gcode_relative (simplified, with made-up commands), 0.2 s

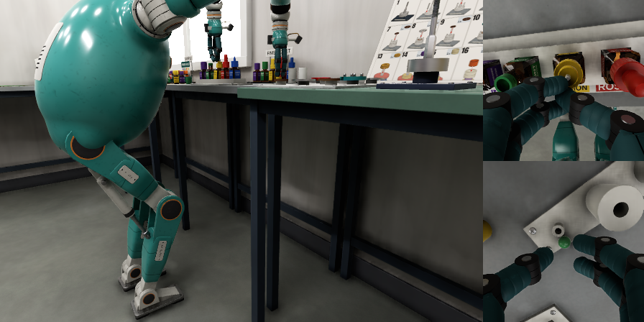R 525 -244 905, 0 0 -100, -53 -85 0, 17, tips 0 -18 146, 12 17 147, -12 17 147. L 390 -4 967, 10 15 -98, -16 -97 -16, 0, tips 0 1 142, 12 -4 143, -12 -1 144. Base. Camera -270 -1100 883, 56 78 -28, 81 -58 -2

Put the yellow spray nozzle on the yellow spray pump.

T2 G91 G1 X-0.3 Y0.6 Z1.9
T2 M100 (thumb) 0.0 11.1 4.5
T2 M100 (index) 0.0 -9.3 2.3
T2 M100 (middle) 0.0 -9.6 3.6
